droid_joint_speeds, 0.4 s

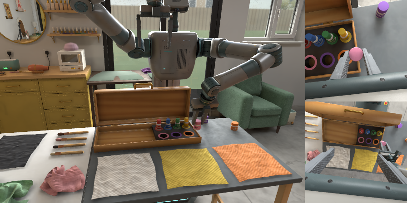R joints 136 41 -93 118 -47 97 -101, 405 -179 511, 0 0 -100, 0 100 0, 128. L joints 92 22 -113 108 -69 71 -102, 425 65 99, -42 0 -91, -1 100 0, 39. Torso joints 746. Base. Camera 1376 -341 600, -92 15 -36, 16 99 1

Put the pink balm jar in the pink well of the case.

[0.00, 0.00, 0.00, 0.00, 0.00, 0.00, 0.00, 0.00, -0.03, -0.27, 0.04, -0.21, 0.07, -0.01, 0.06, 0.76, 0.000, 0.000, 0.000, 0.000]
